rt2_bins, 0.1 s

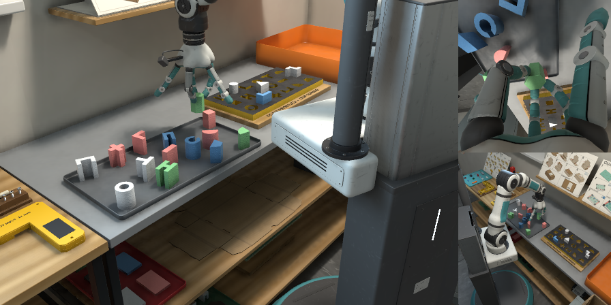R 470 263 909, 0 0 -100, 70 -72 0, 32, tips 0 -24 146, 105 -34 136, 14 20 147, -14 19 147, -106 -34 135. Base. Camera -677 764 1410, 78 -41 -48, -47 -88 -2

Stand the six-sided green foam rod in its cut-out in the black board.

0 138 113 130 128 128 130 209 128 128 128 128 128 128 128 128 128 128 128 128 128 128 128 128 128 128
